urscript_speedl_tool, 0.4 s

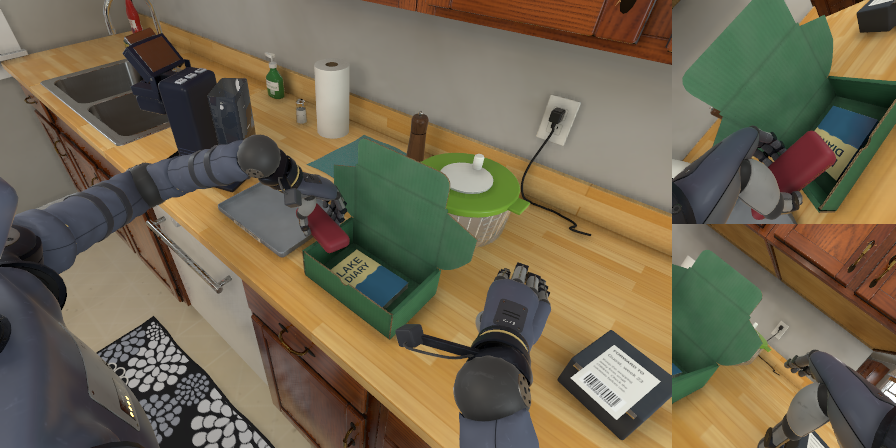R 238 506 378, 28 82 50, 40 -57 71, 96, tips 15 -12 123, 21 106 124, 4 106 125, -13 107 122, -28 104 102. L -37 559 639, 0 100 4, -89 2 -45, 49, tips 16 -13 124, 21 -78 125, 4 -76 126, -13 -76 122, -28 -74 109. Base. Camera 685, -1 66 75, 100 1 0

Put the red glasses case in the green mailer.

speedl(in_tool([0.000, 0.000, 0.000, 0.00, 0.00, 0.00]), a=5) # right
rq_move(0) # right
set_thumb([0.000, 0.000, 0.000]) # right
set_index([0.000, 0.000, 0.000]) # right
set_middle([0.000, 0.000, 0.000]) # right
set_ring([0.000, 0.000, 0.000]) # right
set_little([0.000, 0.000, 0.000]) # right
speedl(in_tool([0.192, -0.092, -0.001, -0.03, -0.01, -0.64]), a=5) # left
rq_move(164) # left
set_thumb([0.000, 0.000, 0.000]) # left
set_index([0.000, 0.000, 0.000]) # left
set_middle([0.000, 0.000, 0.000]) # left
set_ring([0.000, 0.000, 0.000]) # left
set_little([0.000, 0.000, 0.000]) # left
set_base([0.000, 0.000, 0.000])
